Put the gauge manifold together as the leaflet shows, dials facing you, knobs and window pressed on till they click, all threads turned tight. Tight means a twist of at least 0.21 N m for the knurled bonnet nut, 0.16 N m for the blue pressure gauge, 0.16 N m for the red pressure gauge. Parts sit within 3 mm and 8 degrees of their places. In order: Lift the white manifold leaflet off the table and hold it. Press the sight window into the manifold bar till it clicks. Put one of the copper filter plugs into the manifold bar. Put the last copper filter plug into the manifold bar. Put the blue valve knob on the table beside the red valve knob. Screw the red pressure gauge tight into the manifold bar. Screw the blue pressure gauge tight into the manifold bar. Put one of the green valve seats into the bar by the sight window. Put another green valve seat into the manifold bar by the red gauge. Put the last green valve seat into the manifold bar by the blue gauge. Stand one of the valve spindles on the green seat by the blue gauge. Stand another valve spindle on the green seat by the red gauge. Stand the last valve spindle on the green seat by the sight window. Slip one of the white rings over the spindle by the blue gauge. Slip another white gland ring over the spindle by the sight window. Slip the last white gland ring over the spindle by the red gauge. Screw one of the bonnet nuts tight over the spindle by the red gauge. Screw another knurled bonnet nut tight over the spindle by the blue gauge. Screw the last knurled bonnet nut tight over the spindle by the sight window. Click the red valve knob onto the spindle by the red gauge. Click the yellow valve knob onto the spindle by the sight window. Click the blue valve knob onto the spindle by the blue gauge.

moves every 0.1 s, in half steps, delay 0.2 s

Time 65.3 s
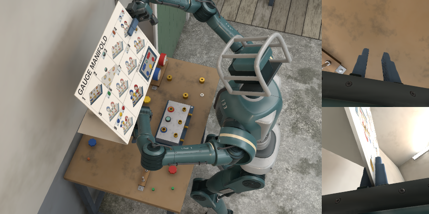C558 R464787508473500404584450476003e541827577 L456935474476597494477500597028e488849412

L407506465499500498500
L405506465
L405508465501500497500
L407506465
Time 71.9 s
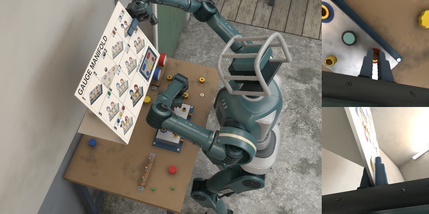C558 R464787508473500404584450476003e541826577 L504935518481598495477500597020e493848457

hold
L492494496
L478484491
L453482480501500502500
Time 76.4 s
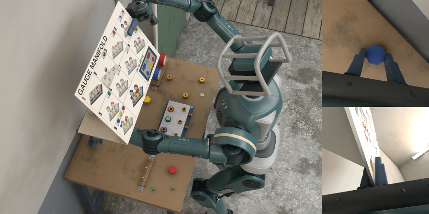C558 R464787508473500404584450476003e541826577 L412946476472596493477500597038e487871440

L535446492
L561456485
L578466479
L593478476
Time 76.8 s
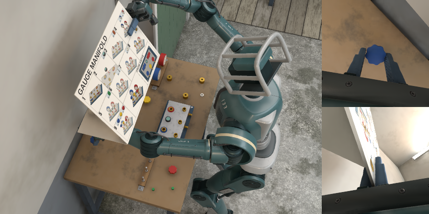C558 R464787508473500404584450476003e541826577 L419936475471596494477500597038e485860428

L602486475e512452430
L603490475e515456440
L605492474
L605492474
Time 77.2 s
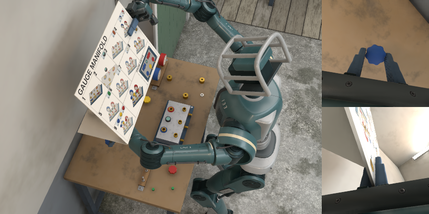C558 R464787508473500404584451476003e541826577 L440932470471596494477499597038e487849413

L603492475
L603492475
L605494474
L603494475e515484471
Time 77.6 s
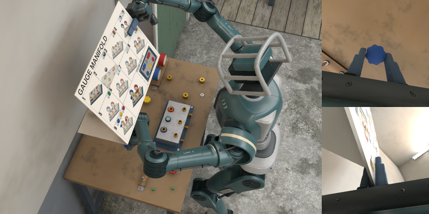C558 R464787508473500404584450476003e541826577 L462930465472596494477499597038e491844402

L603496475e513486476
L604500476e509492482
L602516475e501520485
L592536479500500500500e492546494
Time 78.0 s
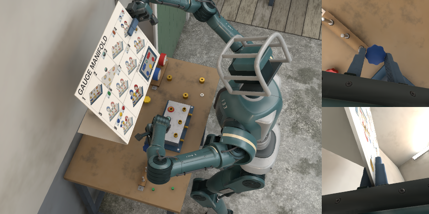C558 R465787508473500404584451476003e541826577 L485929459472596494477499597038e494842396

L565550486
L532554493
L510542499e492540507
L502520499e498526494
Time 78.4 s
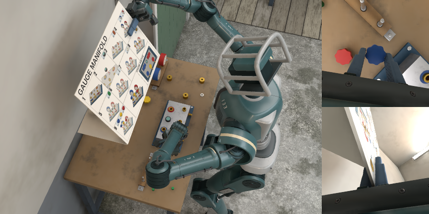C558 R465787508473500404584451476003e541826577 L499938456472596494477499597038e492851397

hold
hold
hold
L498516501
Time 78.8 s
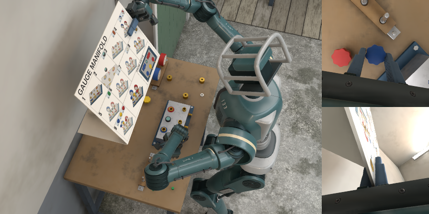C558 R464787508473500404584450476003e541827577 L499941456472596494477499597038e492854396

L498530501
L500528500
L501516502e499522496
L500508500e501514496
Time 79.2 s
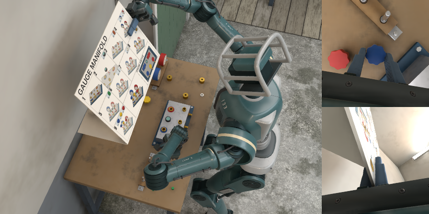C558 R464787508473500404584450476003e541827577 L499945456472596494477500597038e491857397

hold
hold
hold
L500504500
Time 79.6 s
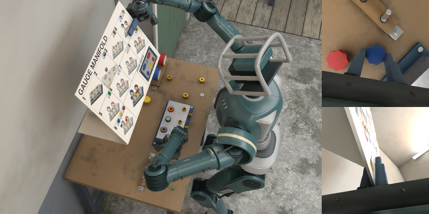C558 R465787508473500404584451476003e541827577 L499945456471596494477500597038e491859397

L500502500500500500514
L500500500
hold
hold
L500496500
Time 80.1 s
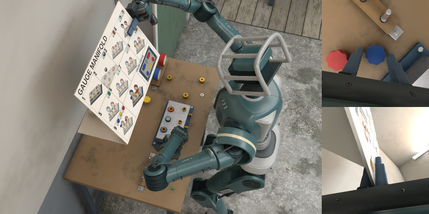C558 R464787508473500404584450476003e541827577 L499945456472596494477500597052e491859397

L501476497499502498500
L504456486500504494500
L511454452499510485500
L519466419500514475500e577498376
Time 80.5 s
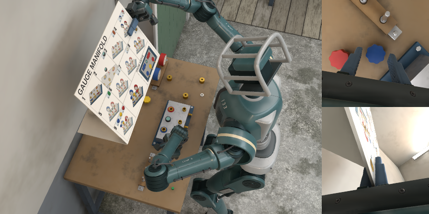C558 R464787508473500404584450476003e541827577 L499941455473596494479500598052e493855394

L526486404501518468500e604526360
L526502398501520466476e617542374
L526514398501520466500
L525518402503520467500
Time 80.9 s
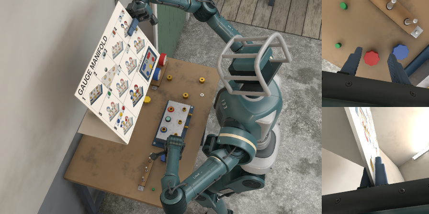C558 R464787508473500404584451476003e541827577 L504937436494600497491502600050e513859367

L521522425504516475500
L513526451501510485500
L507518477
hold
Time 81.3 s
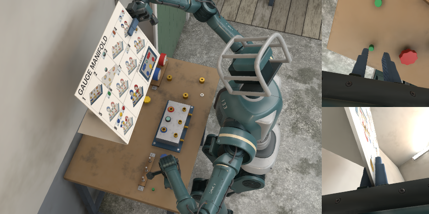C558 R465787508473500404584451476003e541827577 L508941420512599500503500600028e531864355

L500500500500500500500
hold
hold
R498518501
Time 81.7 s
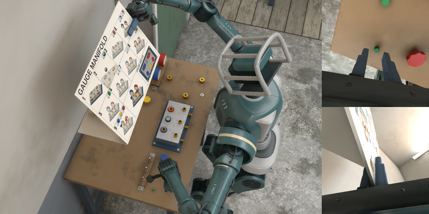C558 R465787508473500404584450476003e541827577 L508942419513599500503500600028e532864355

R496542501
R495568504
R495584504
R493596505
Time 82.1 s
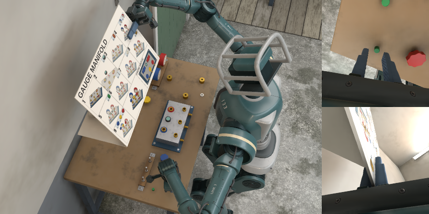C558 R464796508472500404584451476003e541832582 L508942419513599500503500600028e532864355

R492598503497498499500
R492596503
R494594502
R494594502
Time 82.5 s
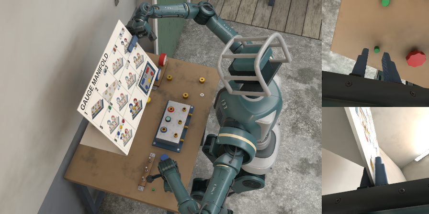C558 R462817509473500404583450476003e542844588 L508942419513599500503500600028e532864355

R494596502e503550516
R492594503
R492594503
R492598503
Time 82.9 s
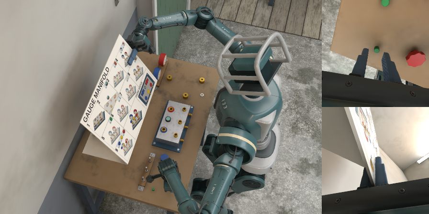C558 R460838509473500404583450476003e542855591 L508942420513599500503500600028e531863355

R492594503
R494594502
R492596503
R492596503
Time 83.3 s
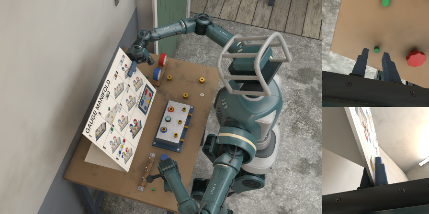C558 R459859510473500404583450476003e542867592 L508942419513599500503500600028e531863355

R494596500e499550490
R497596499
R500596500
R501594502
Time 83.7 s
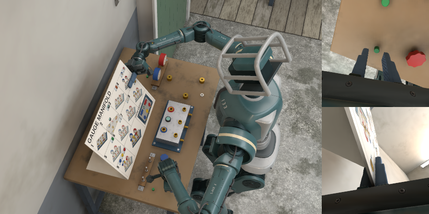C558 R457880510473500404583450476003e542878590 L508942419513599500503500600028e532864355

R500592500
R499574498
R502554499
R502532499
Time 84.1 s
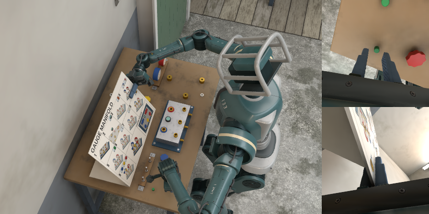C558 R457900510473501404583450476003e542888586 L508942419513599500503500600028e532864355

R500518500
hold
R500502500
hold
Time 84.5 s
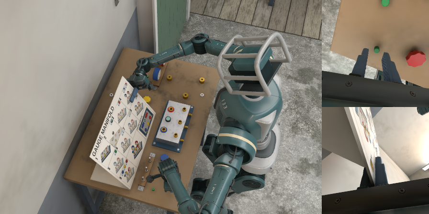C558 R457904510473500404584450477003e543891585 L508942419513599500503500600028e532864355

hold
R500502500500502500533
hold
hold
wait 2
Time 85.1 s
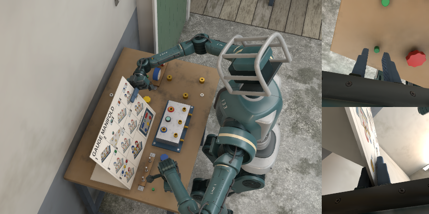C558 R457905510472500404583450476018e543891585 L508942419513599500503500600028e532864355

hold
R505500513
R510500535
R517500562e521488529
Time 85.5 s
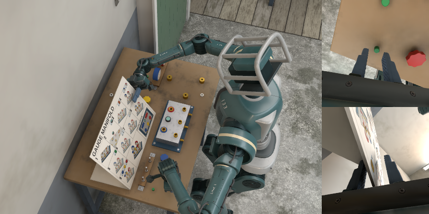C558 R457905510472500404583450476036e543891586 L508942419513599500503500600028e532864355

R523500585
R524500587
R520500569
R513500542
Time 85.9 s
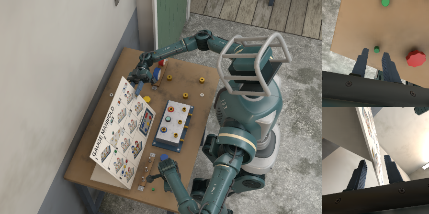C558 R461905525472500404583450476036e550889593 L508942419513599500503500600028e532864355

hold
R501500504
hold
hold
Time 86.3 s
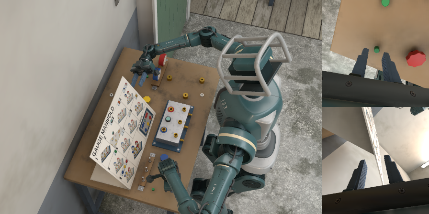C558 R464905533472500404583450476036e552889594 L508942419513599500503500600028e532864355

R506502511511498507500
R510506524523498517500
R517508536535498526500
R521510543543494532540
R523508547546490535540
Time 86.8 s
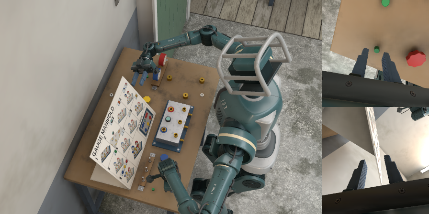C558 R465905536473509404587460472036e554885597 L508942419513599500503500600028e532864355

R523510547545488533540
R525510548545486533500
R525510548547482532500e522460520
R523510549546480528500e516462516
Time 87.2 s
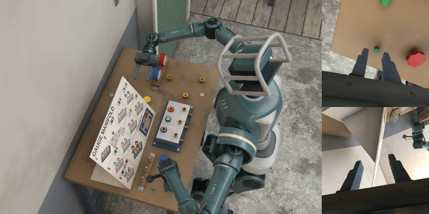C558 R470907546474533409595493470061e559878603 L508942419513599500503500600028e532864355

R523510547543478527500e513468512
R523510547543474527500
R523510549545470527500
R523510549544470523500
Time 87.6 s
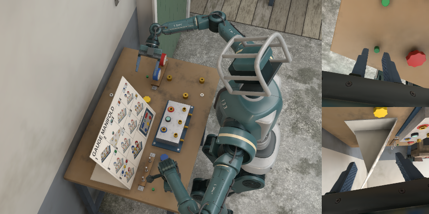C558 R476910557477557421597522488078e563871606 L508942419513599500503500600028e532864355

R523510547541468522500
R523510547541464520500
R523510549542464517500
R523510549541462515500
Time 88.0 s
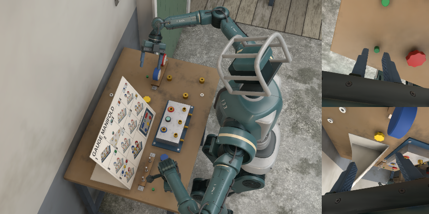C558 R481912567482576438590538521078e565867607 L508942419513599500503500600028e532864355

R523510547541460513500
R523510547539458510500
R525512548539458508500
R523512549537458504500
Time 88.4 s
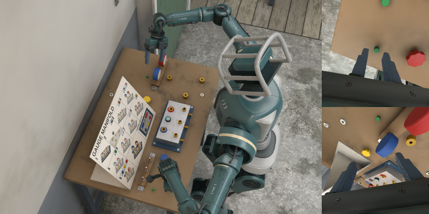C558 R486914579489592462572534561078e566863608 L508942419513599500503500600028e532864355

R523512549539456501500e504482501
R523514547538454499500
R522516545535456496500
R519520536526464495500
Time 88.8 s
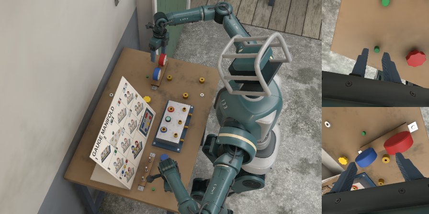C558 R491916588495598483550517585078e567860608 L508942419513599500503500600028e532864355

R510522524516476497500
R506516511508488497500
hold
hold
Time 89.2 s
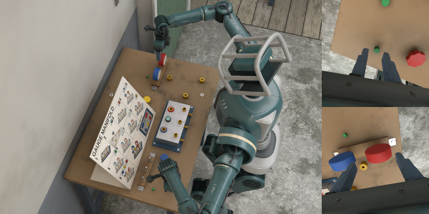C558 R494920595500600499530501596078e568861608 L508942419513599500503500600028e532864355

R500500500
R500504500
R503530501
R507556502
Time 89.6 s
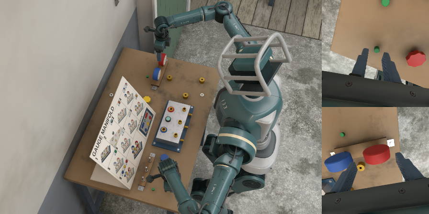C558 R494921595500600500529500596078e567861608 L508942419513599500503500600028e532864355

R505562502
R503552501
R499532498
R499518498
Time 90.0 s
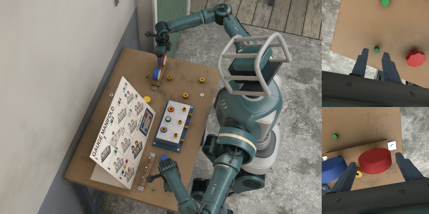C558 R495932595500600500529500596078e568865608 L508942420513599500503500600028e532864355

hold
hold
R500500500500500500460
R500500500500500500460
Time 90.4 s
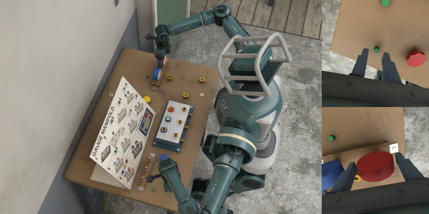C558 R495935595500600500529500596078e567866608 L508942419513599500503500600028e532864355

R500500500500500500460
R500500500500500500460
R500500500500500500490
R500500500500500500490
